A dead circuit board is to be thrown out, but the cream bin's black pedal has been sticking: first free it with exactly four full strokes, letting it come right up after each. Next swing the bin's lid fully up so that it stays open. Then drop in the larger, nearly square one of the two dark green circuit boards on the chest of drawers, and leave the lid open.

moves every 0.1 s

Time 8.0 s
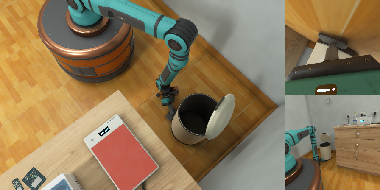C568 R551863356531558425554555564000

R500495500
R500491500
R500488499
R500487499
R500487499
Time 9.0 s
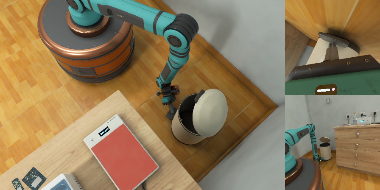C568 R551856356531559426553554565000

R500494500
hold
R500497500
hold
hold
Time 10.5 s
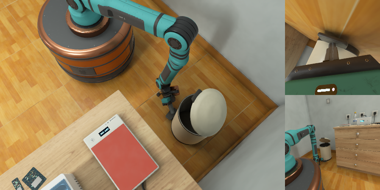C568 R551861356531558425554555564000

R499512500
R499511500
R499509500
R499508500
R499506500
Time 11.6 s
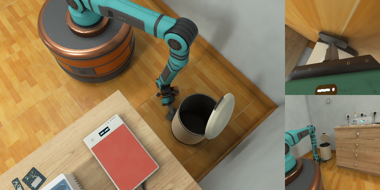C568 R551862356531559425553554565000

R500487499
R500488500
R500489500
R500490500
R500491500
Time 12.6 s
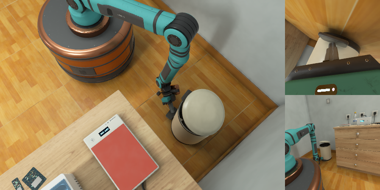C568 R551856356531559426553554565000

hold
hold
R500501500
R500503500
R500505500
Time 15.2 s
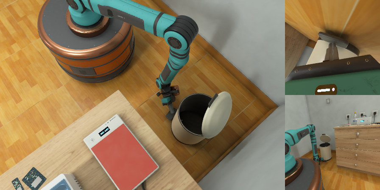C568 R551859356531559426553554565000

R500490500
R500491500
R500493500
R500494500
R500495500
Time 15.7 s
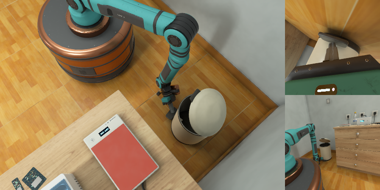C568 R551856356531559426553554565000

R500495500
hold
hold
hold
R500501500
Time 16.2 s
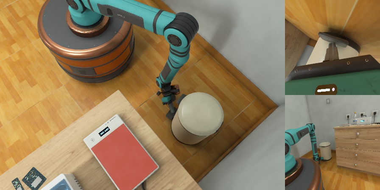C568 R551855356531559426553554565000

R500503500
R500505500
R500508500
R500511500
R500513500
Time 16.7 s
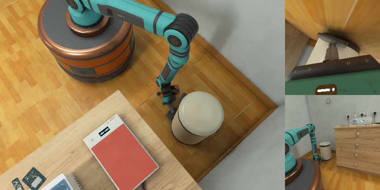C568 R551857356531558425554554565000

R499516500
R499516500
R499516500
R499514500
R499512500
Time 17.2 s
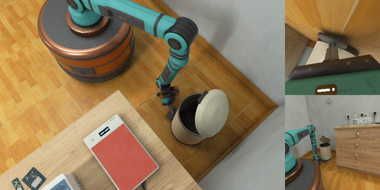C568 R551862356531558425554554564000

R499510500
R499509499
R499508499
hold
hold
R499498500
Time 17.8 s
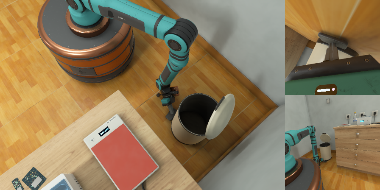C568 R551863356531558425554554564000

R499491500
R500480500501499501500
R500472500501500501500
R499466500501500501500
R497463500
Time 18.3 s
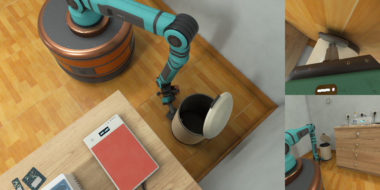C568 R551857356530560426553554565000

R495454500
R493444501
R493437500
R495434499
R498433498
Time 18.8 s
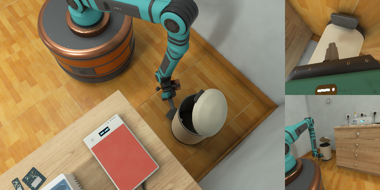C568 R548833356530560426553554566000

R501433497
R502433496
R503434496
R504438496
R504445497
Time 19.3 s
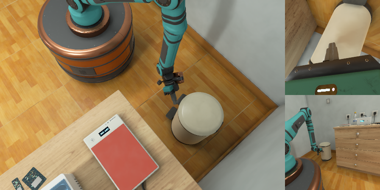C568 R549805355530560426553554566000

R503458497
R502471498
R501484499
hold
hold
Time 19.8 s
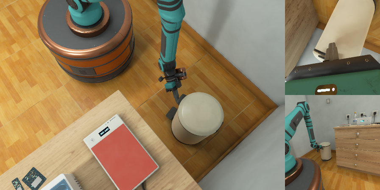C568 R550793354530560426553554566000

hold
R501493499
R502486498499500499500
R503478497
R503474497
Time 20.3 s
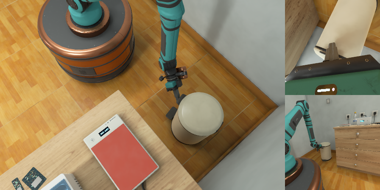C568 R551788353531559426553554565000

R502473498
R502471498
R504467497
R506461495
R511454491
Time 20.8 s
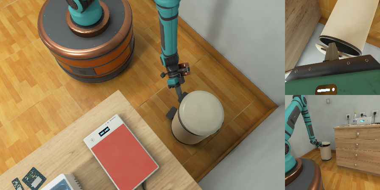C568 R552775352530560426553554565000

R515447487
R521442483
R524441480
R529442476
R532444473
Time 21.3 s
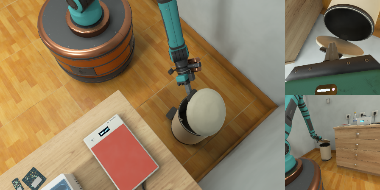C568 R561751345530559426553554565000

R536448469
R539452467
R541456465
R543460465
R543466465
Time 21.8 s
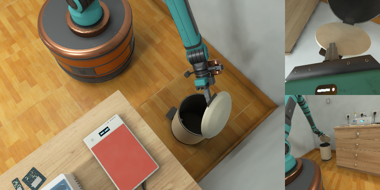C568 R579732330530560426553554565000

R542472466
R539478468
R536484470
R531489474
R526492478
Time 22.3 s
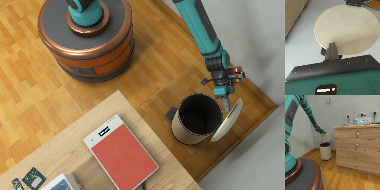C568 R595725317530560426553554565000

R522494482
R520495484
R516496486
R512498489
R507498494
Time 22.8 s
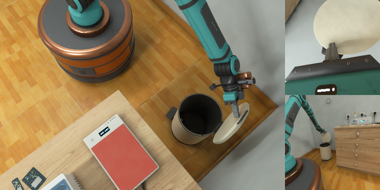C568 R603724311530560426553554565000

hold
hold
hold
R494490503499501501510
R488480507498501502516
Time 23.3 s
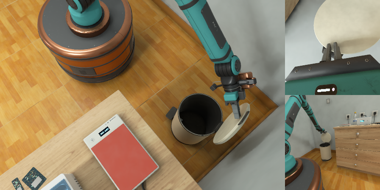C568 R602723311530559425553555565016

R479464513497502505500
R471452518497503507511
R464445520498504508500
R459442519498504508513
R455444516499505509500
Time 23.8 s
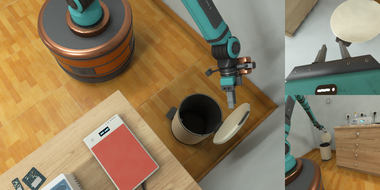C568 R589702318521559422550563560040

R452447512500505509513
R448450508501506509500
R443453504502507509504
R440456500504508509500
R437460495505508509503
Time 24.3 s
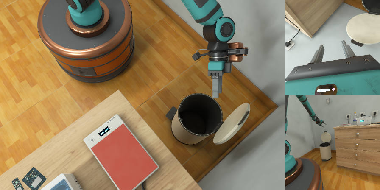C568 R566682321506562422546568557060

R435466490506509509500
R433471487507509509500
R432476483509510509500
R431480480510510508504
R431485476511510508500
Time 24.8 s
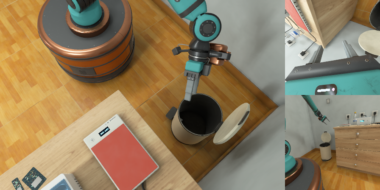C568 R538671314488571430546566559064

R432488474512509507503
R432491473513509506500
R433493472514509505500
R433493472514509504500
R434493472515508503504
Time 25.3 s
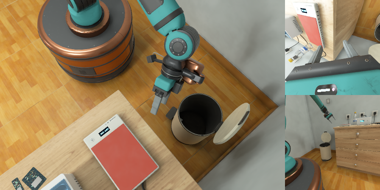C568 R512668304475580446548559565067

R435493473515507501500
R435493473516506500500
R436493473515505498500
R436493473515504497504
R438492474514504495500
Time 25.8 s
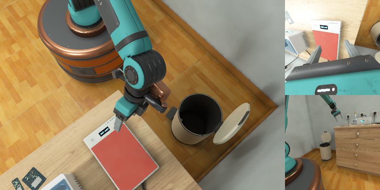C568 R482666291473592470555540573075

R438492473514503493500
R439492473513502492500
R439493473513501491505
R440494473512500490500
R440495472511500489500
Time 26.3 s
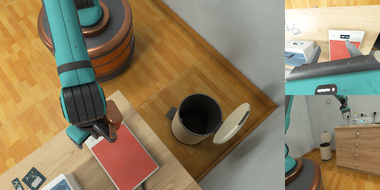C568 R456663279486598490560517578080

R441497471510499487500
R441499470508498487500
R440502469506498491500
R440504468503499495503
R440507467
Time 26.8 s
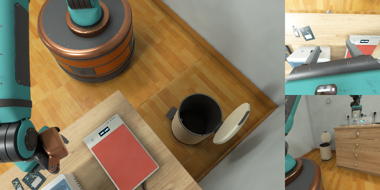C568 R432664266500600500560500580083

R441508467
R443510469
R449511471
R461509478
R474505485
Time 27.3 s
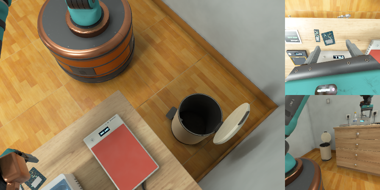C568 R408669252501600500560499580083

R486502493
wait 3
R500498501
hold
hold
R501498502
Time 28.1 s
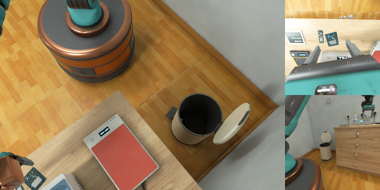C568 R405669251500600500560500580083

hold
hold
hold
hold
R502501500499500499496
R504505498498500498487
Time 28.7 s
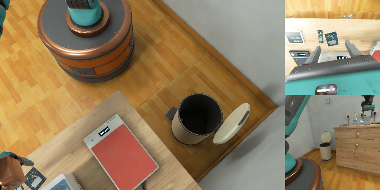C568 R406670251501600499560500580070

R507513494496500495500
R510519491494499493492
R512524489493499491500
R512525490493500491500
R509525493495500493500
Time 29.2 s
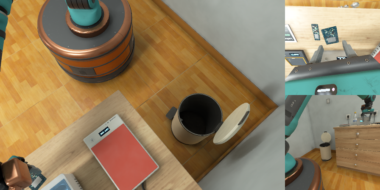C568 R410679246512599491560500580062

R505524496
R502520499
R500516500
R500510501
R500507501
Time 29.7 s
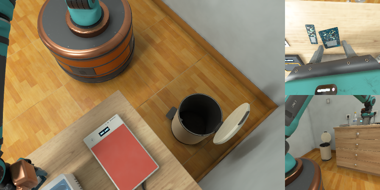C568 R411687246514599490559500580062

R500504501
R500502501
R500501501
hold
hold
R500499501500500500460
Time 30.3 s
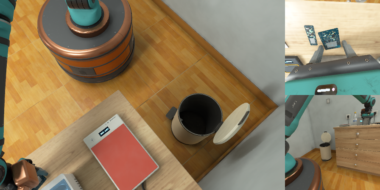C568 R411689246514599490559500580059

R500499501500500500460
R500499501500500500460
R500499501500500500490
R500497501500500500490
R500491501500500500490
R500481501
R500468501
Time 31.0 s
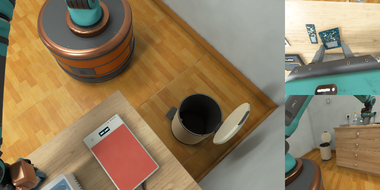C568 R411687245514599490559500580053

R500462502
R500461501
R500468501
R500477501
R501486501
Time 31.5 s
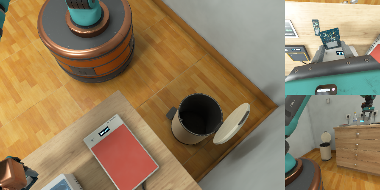C568 R411673245514599490559500580053

hold
hold
R500498501
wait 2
R507498508
R515497517
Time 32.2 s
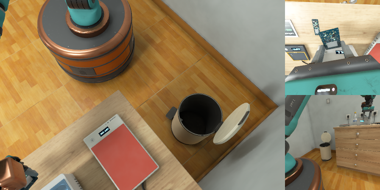C568 R412672246514599490560500580053

R530495530
R540494540
R549494546
R551494547
R553494546
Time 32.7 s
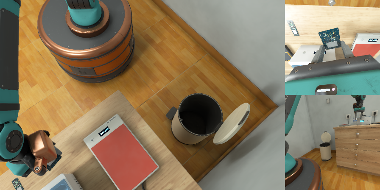C568 R431670263513599490560500580053

R554495545
R555495543
R557495542
R558494539
R560494538
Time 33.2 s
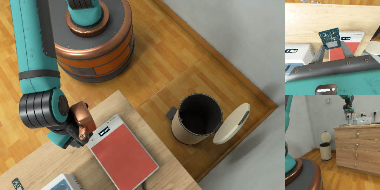C568 R455668281513599490560501580053

R561494535
R563494533
R564495530
R564495528
R565496527
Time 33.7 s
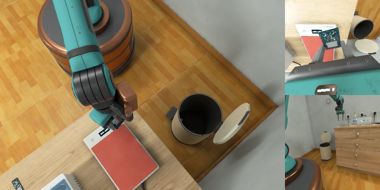C568 R482667294513599490560500580053

R565497527
R565499527
R564501528
R563503529
R563504531500501500500
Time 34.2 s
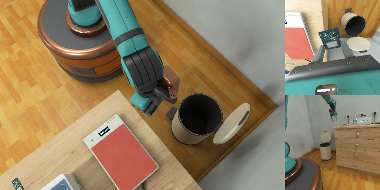C568 R507667304513599490560500580053

R562506532
R562507533
R561509534
R560511534501501500500
R558514534
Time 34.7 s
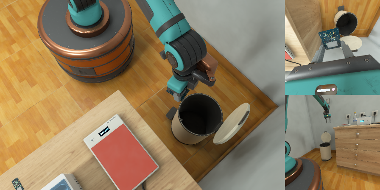C568 R536672320512599490561501579053

R557518533501501501500
R555525532
R552532530501501500500
R546542526
R541549522501501500500
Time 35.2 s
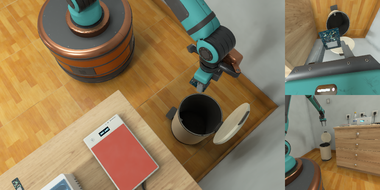C568 R557683332511599491562501579053

R534555517
R529559513
R523563509
R518565506
R514566503
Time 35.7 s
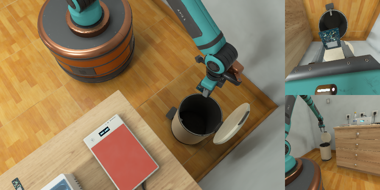C568 R571712337510599491562501578053

R510567501
R507568498
R505568497
R504568496
R503567496
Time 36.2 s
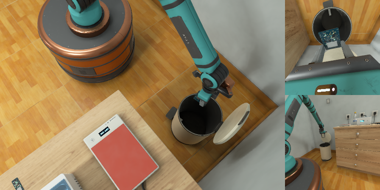C568 R574742336510599491562500578053

R503568496
R503568497
R504568497
R504567497
R504563497
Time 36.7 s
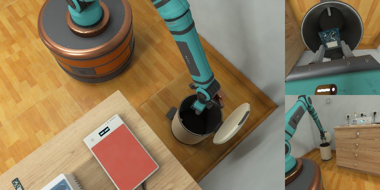C568 R576772335510599491562500578053

R503558497
R503544497
R501530498
R500514499
hold
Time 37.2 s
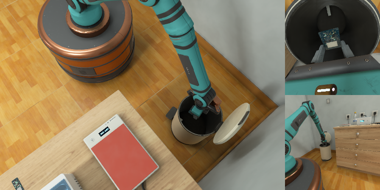C568 R577788334511599491562500578053

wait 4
R499499500
hold
hold
R499499500500500500536
hold
hold
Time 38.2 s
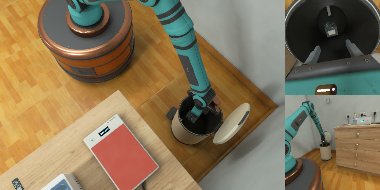C568 R577789333510599491562500578089

hold
hold
hold
R500494500
R500485500
R499470501
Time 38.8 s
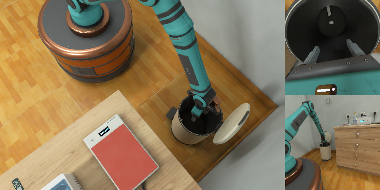C568 R577788333510599491562500578089

R497453502
R494440504
R490435507
R486435511
R481437515500500500500
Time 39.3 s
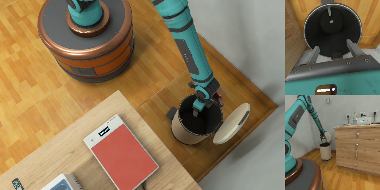C568 R574764336511599491562500578089

R478441518
R477446518
R481455515
R486467511
R492480507
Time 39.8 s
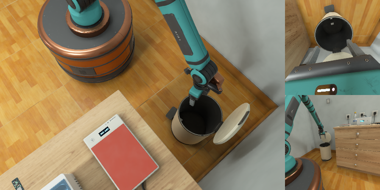C568 R566743342511599491562501578089

hold
R498496501
hold
hold
hold
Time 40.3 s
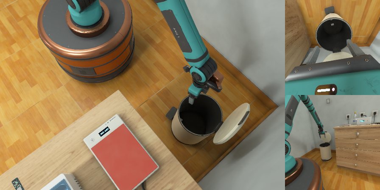C568 R565741343511599491562501578089

hold
hold
hold
hold
hold
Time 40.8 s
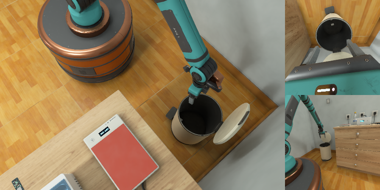C568 R565741343511599491562501578089

done
